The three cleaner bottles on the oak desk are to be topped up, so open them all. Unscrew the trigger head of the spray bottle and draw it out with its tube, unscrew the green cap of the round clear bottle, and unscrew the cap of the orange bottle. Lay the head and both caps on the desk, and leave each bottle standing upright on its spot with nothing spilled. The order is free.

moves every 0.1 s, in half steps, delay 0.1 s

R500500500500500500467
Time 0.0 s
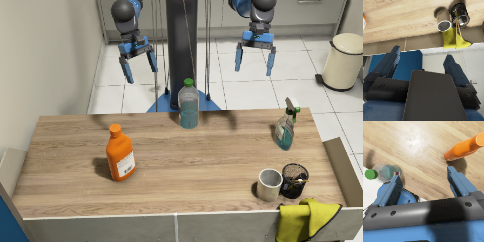C545 R464710512523591466423495437094e448688606 L557698499487585448592492462094e558684601

R509502505 L497504505497508496500
R522504510498504500500 L492510512497520492500
R544508519496508501500 L484520523491540485500
R566512529494510501500 L477530534484560476500
R581516535492510499500 L471540543481572471500
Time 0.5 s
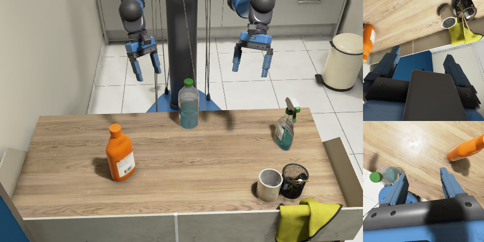C545 R471711515521591463420494440061e450689609 L554701503482583447580481443094e558686604

R590518538491510497500 L468544548477578469500
R583516535491510497500 L466544548474580468500
R568514529491508497500 L465544546470578467500
R546510519 L465548546468578465500
R524504508498502498500 L466548548463576464500
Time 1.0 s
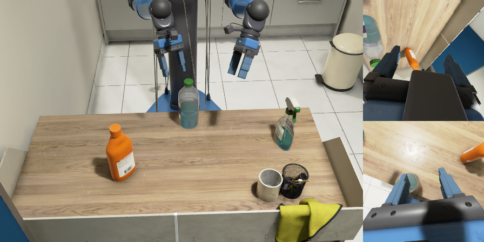C545 R493716524518587455415490448061e455693620 L545714516467577446513447416094e557693621

R509502503 L464548551461574464500
L462550553459574464500
L462550553455572461500
L462550553453570459500
L463552555450568458500
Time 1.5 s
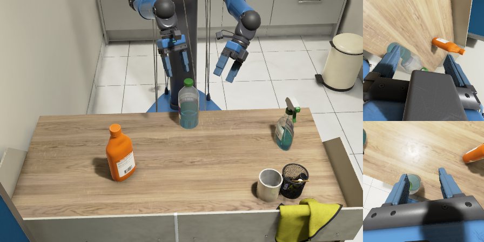C545 R495716524518587454415490448061e456693621 L535728530455569444442429459094e555697640

L463552555448566458500
L463554555448562454500
L463556557445560450500
L463556557445558450500
L465552555447552452500
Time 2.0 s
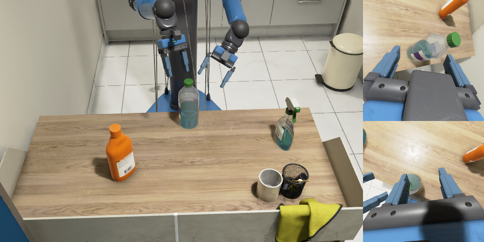C545 R495716524518587454415490448061e456693621 L525743546448561441415461535094e553697658

L471542545456542459500
L481530532471528470500
L489518516483516483500
hold
L500500500
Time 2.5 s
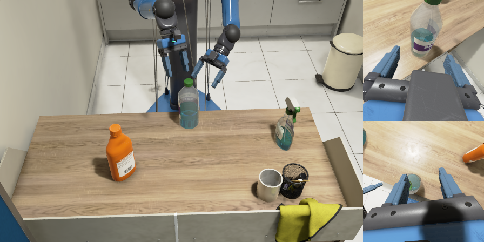C545 R495716524518587454415490448061e456693621 L519752555447558438424500565094e555695668

hold
hold
L495504495498500502500
L490512488495500505500
L480524475489500508500
L469536463484500513500
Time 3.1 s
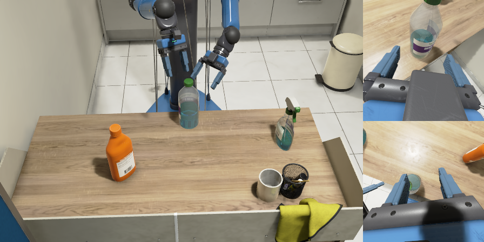C545 R495716524518587454415490448061e456693621 L518753553446555437424500565094e555695666

L464542455482500515500
L464542455482498515500
L468536457486498511500
L471526460491500506500
L472514464496500503500
